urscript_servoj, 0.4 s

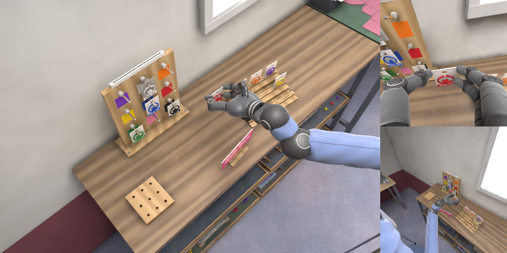R joints -5 24 -27 119 44 -50 106, 728 -293 189, 86 -22 -46, -33 -93 -17, 50, tips 0 -37 176, 15 37 178, -15 35 178. Torso joints 912. Base. Camera 340 300 1069, 37 -41 -83, -79 -61 -5
servoj([-0.0811, 0.4182, -0.4685, 2.0806, 0.7687, -0.8727, 1.8471])
rq_move(172)
set_thumb([0.000, -0.037, 0.176])
set_index([0.015, 0.037, 0.178])
set_middle([-0.015, 0.035, 0.178])
set_torso([0.912])
set_base([0.000, 0.000, 0.0000])

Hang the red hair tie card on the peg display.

servoj([0.0673, 0.2935, -0.5443, 1.9814, 0.8340, -0.8981, 1.7234])
rq_move(196)
set_thumb([0.000, -0.033, 0.176])
set_index([0.015, 0.033, 0.177])
set_base([0.000, 0.000, 0.0001])
